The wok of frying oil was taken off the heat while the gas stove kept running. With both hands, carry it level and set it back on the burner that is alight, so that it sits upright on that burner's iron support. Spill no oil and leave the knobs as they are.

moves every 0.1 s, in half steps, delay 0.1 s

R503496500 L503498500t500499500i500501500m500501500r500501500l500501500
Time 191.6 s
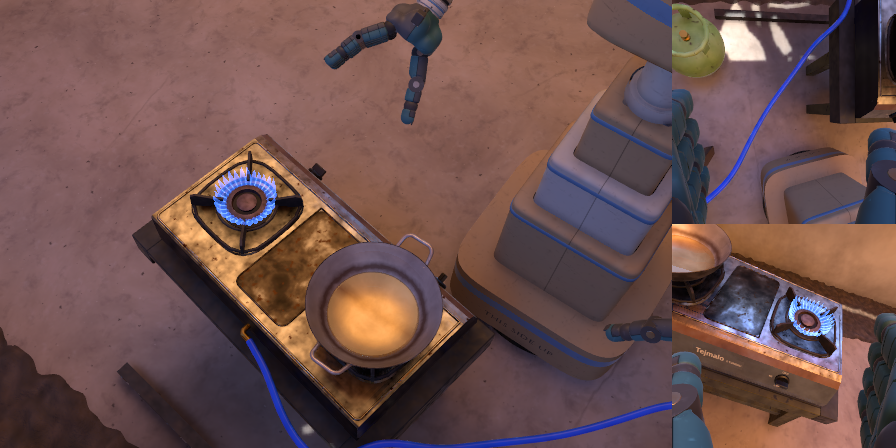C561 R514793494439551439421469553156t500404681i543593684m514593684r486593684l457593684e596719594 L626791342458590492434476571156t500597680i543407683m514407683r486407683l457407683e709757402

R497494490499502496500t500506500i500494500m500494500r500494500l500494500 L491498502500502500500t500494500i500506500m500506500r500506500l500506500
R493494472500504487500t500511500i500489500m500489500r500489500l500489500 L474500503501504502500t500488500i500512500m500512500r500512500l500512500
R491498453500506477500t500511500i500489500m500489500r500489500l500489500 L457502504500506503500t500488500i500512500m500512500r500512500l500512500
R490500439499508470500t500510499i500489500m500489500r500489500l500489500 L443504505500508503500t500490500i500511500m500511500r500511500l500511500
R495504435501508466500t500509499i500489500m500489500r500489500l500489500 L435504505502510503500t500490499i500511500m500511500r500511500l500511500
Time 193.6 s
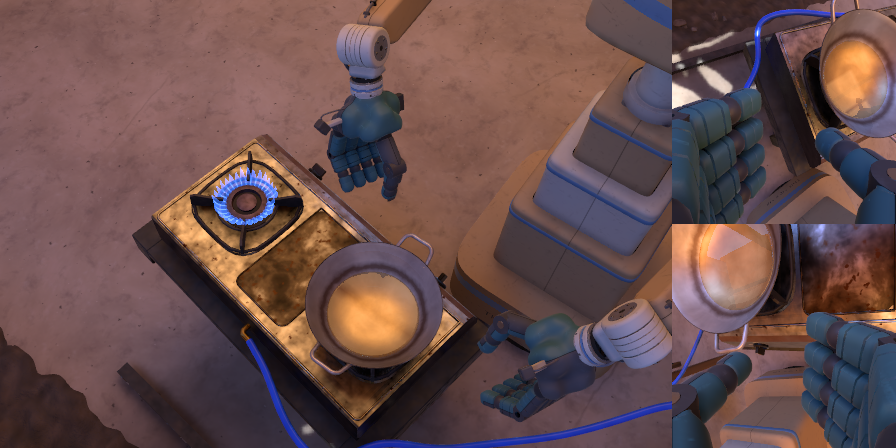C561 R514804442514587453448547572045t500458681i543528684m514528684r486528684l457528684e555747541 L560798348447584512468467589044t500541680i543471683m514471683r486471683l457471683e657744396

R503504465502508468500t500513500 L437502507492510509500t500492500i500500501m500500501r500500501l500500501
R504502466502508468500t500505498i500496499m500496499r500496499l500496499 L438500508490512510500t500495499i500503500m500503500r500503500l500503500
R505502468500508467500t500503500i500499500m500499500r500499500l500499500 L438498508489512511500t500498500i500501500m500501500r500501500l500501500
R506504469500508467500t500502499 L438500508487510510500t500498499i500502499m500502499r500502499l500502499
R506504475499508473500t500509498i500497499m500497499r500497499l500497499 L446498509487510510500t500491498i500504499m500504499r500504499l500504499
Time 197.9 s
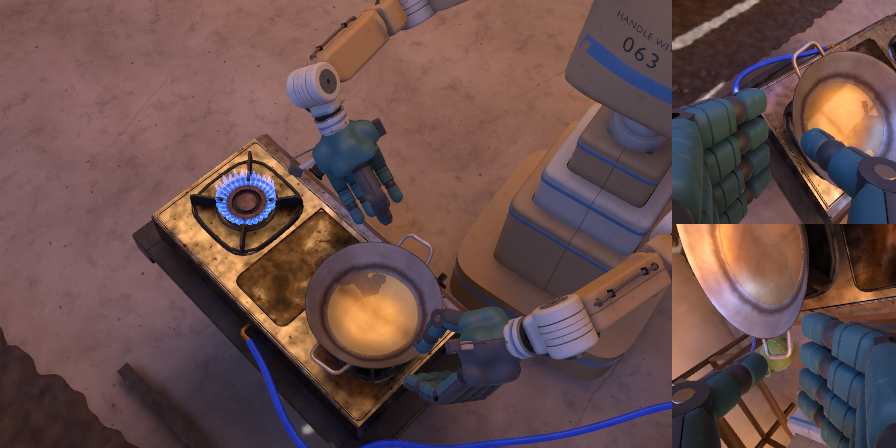C561 R515805430544575450480562575030t500470680i543526683m514526683r486526683l457526683e533770531 L535799351438578509485477596030t500530680i543474683m514474683r486474683l457474683e641770391

Re480520498 Le489526483
Re482520499 L503496500e489524483
Re480518498 Le488524484
Re480518498 Le488524484
Re480518498 Le488524484
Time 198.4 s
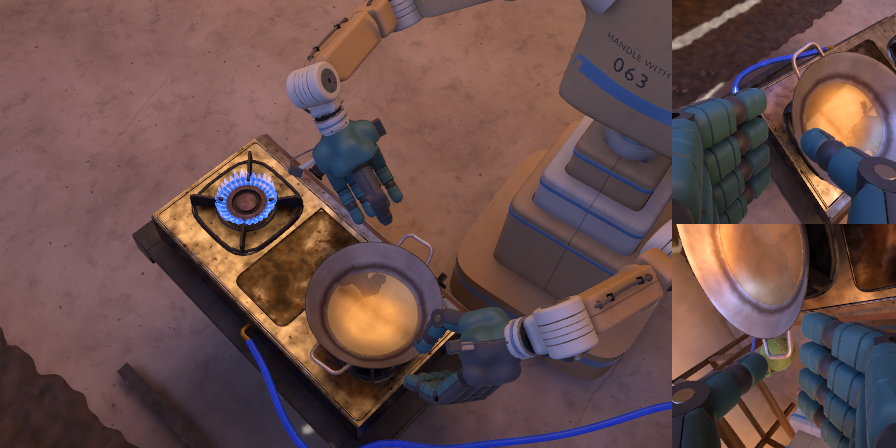C561 R515805430544574450480563575030t500470680i543526683m514526683r486526683l457526683e527774533 L535799351438578509485477596030t500530680i543474683m514474683r486474683l457474683e639780388

Re480516498 Le486524483
Re480516498 Le486524483
Re480514498 Le486524483
Re482514496 Le486522483
Re482512496 L502496503e486522483
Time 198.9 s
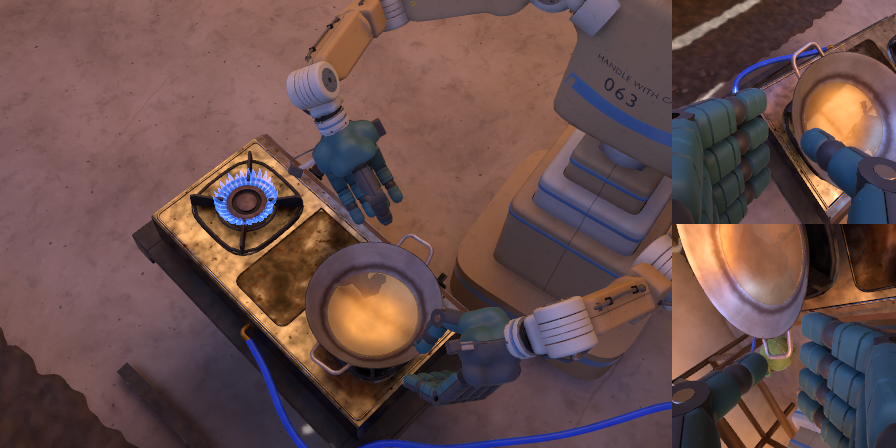C561 R515805430544575450480562576030t500470680i543526683m514526683r486526683l457526683e522775536 L535799351438578509485477596030t500530680i543474683m514474683r486474683l457474683e637788384

Re482512496 Le485522481
R501498502e482510496 Le485522481
Re483510498 Le485522478
Re483508498 Le485522478
R503496500e485506497 L503498500e487520480
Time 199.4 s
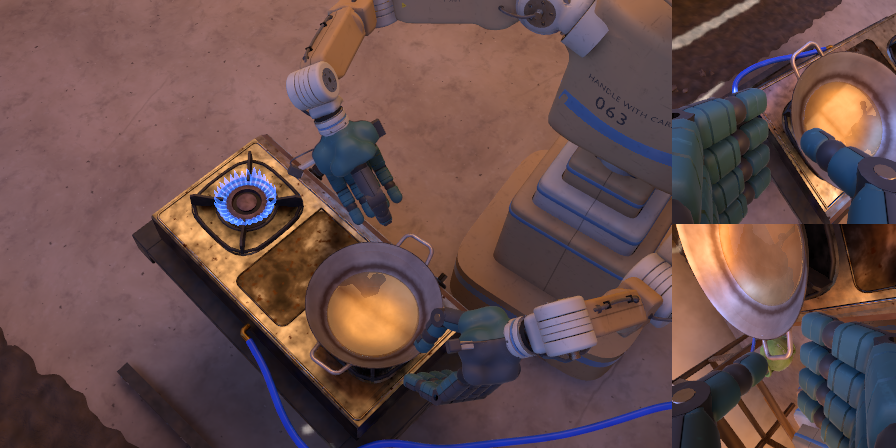C561 R515806430544575450480562576030t500470680i543526683m514526683r486526683l457526683e517774538 L535799351438578509485477596030t500530680i543474683m514474683r486474683l457474683e633796379

Re488506494 Le486516483
Re491508495 Le489512486
Re492508493 Le490510487
Re492510493 Le490510487
Re494512492 Le491508489
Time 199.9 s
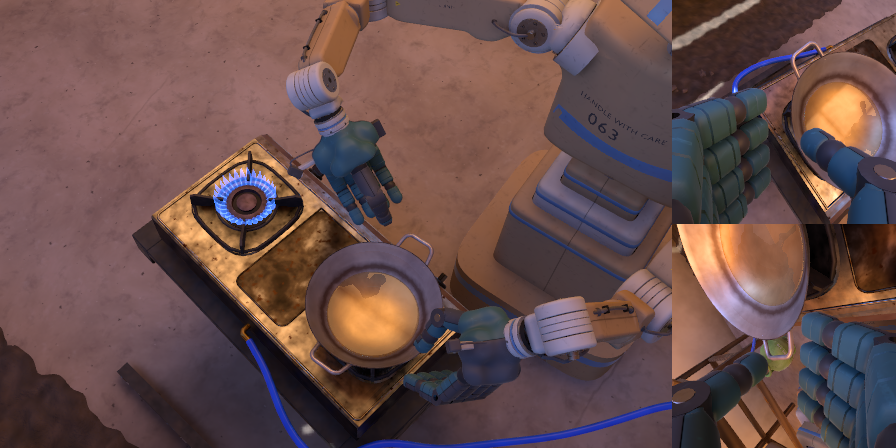C561 R515805429544574450480563575030t500470680i543526683m514526683r486526683l457526683e514770540 L535799351438578509485477596030t500530680i543474683m514474683r486474683l457474683e631801375

Re495512494 Le493506491
R502498503e495514494 L501498502e492506493
Re497516492 Le493506495
hold
Re497520492 Le496500495
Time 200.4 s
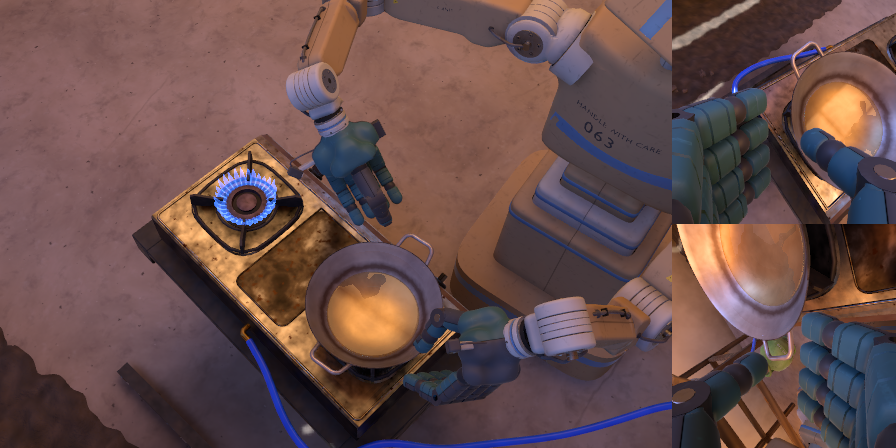C561 R515806429544574450480563575030t500470680i543526683m514526683r486526683l457526683e514768540 L535799351438578509485477596030t500530680i543474683m514474683r486474683l457474683e630803373

R502498503
hold
hold
hold
hold
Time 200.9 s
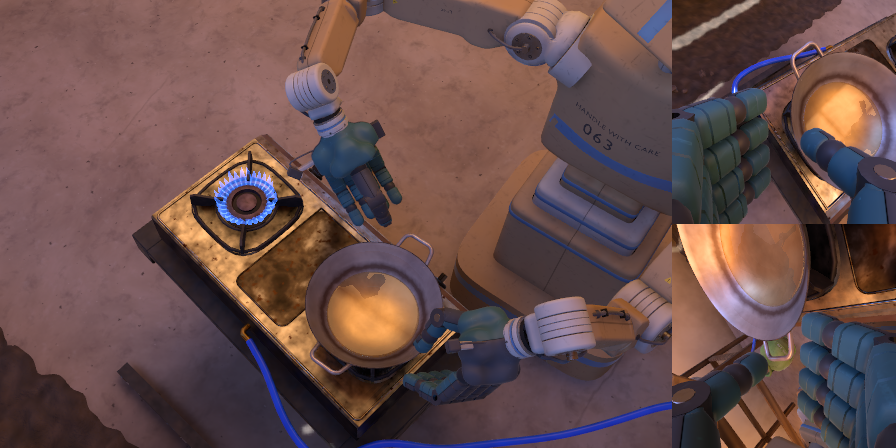C561 R515806429544574450480563575030t500470680i543526683m514526683r486526683l457526683e514768540 L535799351438578509485477596030t500530680i543474683m514474683r486474683l457474683e629803373

R512506503500506497500 L488500491509500505500
R522514503499512493500 L469502486517498512500
R532520502498516491500 L446520487521496514500
R537524501500518490500 L428540496521496514500
R538526500500518490500 L421552504518498514500
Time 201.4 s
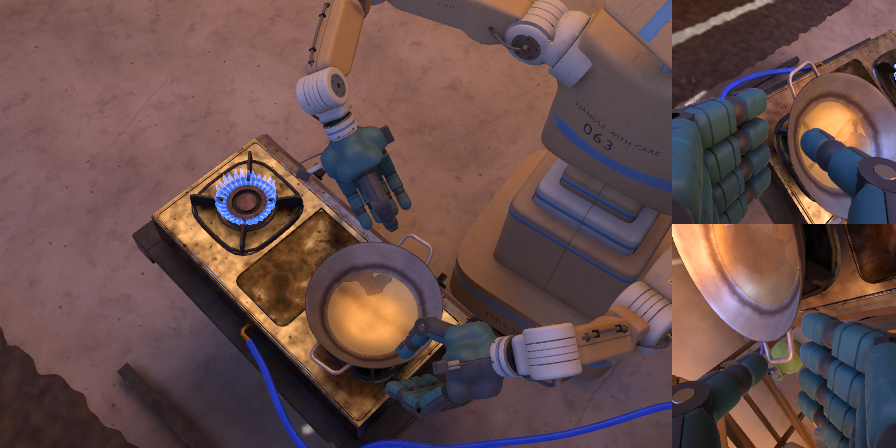C561 R521811428543571445493564577030t500470680i543526683m514526683r486526683l457526683e516763545 L523804349432570519487462591030t500530680i543474683m514474683r486474683l457474683e628801372

R537526499500516490500 L422556508516498513500
R536524497500514490500 L426554513514496512500
R530522496498514491500 L431550516510496510500
R526518497499510493500 L443540515505498506500
R522514495499506496500t500503500i500497500m500497500r500497500l500497500 L457532514t500497500i500503500m500503500r500503500l500503500
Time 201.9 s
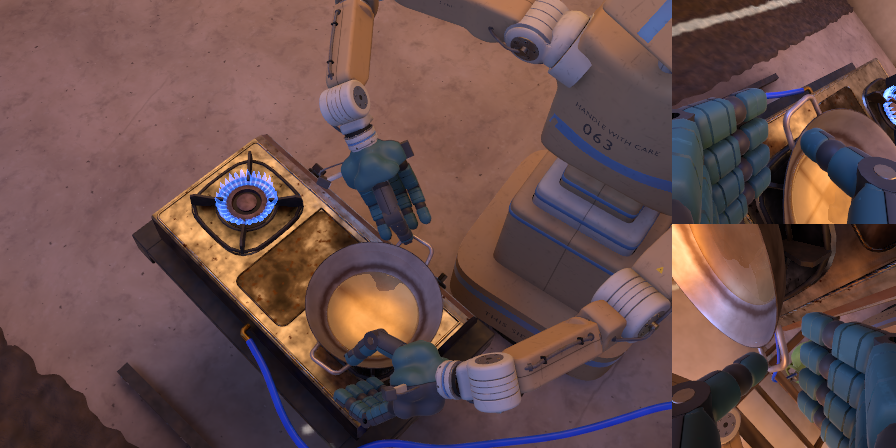C561 R529819426542567439509564576030t500470680i543526683m514526683r486526683l457526683e518767548 L503818352426562527490450586030t500530680i543474683m514474683r486474683l457474683e621795376

R518510496t500505500i500495500m500495500r500495500l500495500 L470524514t500495500i500505500m500505500r500505500l500505500
R513506497500502500500t500505500 L479516512t500495500
R507502499t500505500i500495500m500495500r500495500l500495500 L491506507t500495500i500505500m500505500r500505500l500505500
R504498502t500505500i500495500m500495500r500495500l500495500 Lt500495500i500505500m500505500r500505500l500505500
Rt500505500i500495500m500495500r500495500l500495500 Lt500495500i500505500m500505500r500505500l500505500
